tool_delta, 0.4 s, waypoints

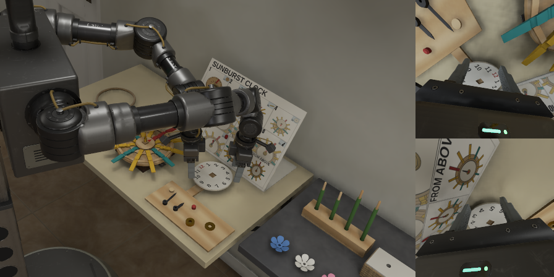R 206 1091 1179, -9 100 0, 3 0 -100, 66. L 56 1084 1174, 9 100 0, -3 0 100, 65. Base. Camera 1138, 6 63 77, 99 -10 0

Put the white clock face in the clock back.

R500500500 L500500506500500500500 B500500500
